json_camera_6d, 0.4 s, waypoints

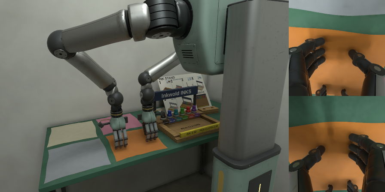R 22 216 1002, 3 97 25, 39 22 -89, 50, tips 0 -35 145, 23 33 147, 0 33 147, -23 33 147. L -131 239 941, 4 96 26, -38 -23 90, 49, tips 0 34 145, 23 -33 147, 0 -33 146, -23 -32 146. Base. Camera 490, -3 -96 -26
{"right": {"position": [0.022, 0.216, 1.002], "rotation": [0.918, -0.128, 0.374, 0.395, 0.221, -0.892], "gripper": 0.050, "thumb": [0.000, -0.035, 0.145], "index": [0.023, 0.033, 0.147], "middle": [0.000, 0.033, 0.147], "ring": [-0.023, 0.033, 0.147]}, "left": {"position": [-0.131, 0.239, 0.941], "rotation": [-0.926, 0.131, -0.354, -0.376, -0.231, 0.897], "gripper": 0.049, "thumb": [0.000, 0.034, 0.145], "index": [0.023, -0.033, 0.147], "middle": [0.000, -0.033, 0.146], "ring": [-0.023, -0.032, 0.146]}, "base": [0.000, 0.000, 0.000]}

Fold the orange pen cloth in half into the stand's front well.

{"right": {"position": [0.022, 0.220, 1.003], "rotation": [0.918, -0.128, 0.374, 0.394, 0.222, -0.892], "gripper": 0.051, "thumb": [0.000, -0.036, 0.145], "index": [0.023, 0.034, 0.147], "middle": [0.000, 0.033, 0.147], "ring": [-0.023, 0.033, 0.147]}, "left": {"position": [-0.131, 0.242, 0.943], "rotation": [-0.926, 0.132, -0.354, -0.376, -0.231, 0.897], "gripper": 0.050, "thumb": [0.000, 0.034, 0.145], "index": [0.023, -0.032, 0.147], "middle": [0.000, -0.033, 0.146], "ring": [-0.023, -0.033, 0.146]}, "base": [0.000, 0.000, 0.000]}
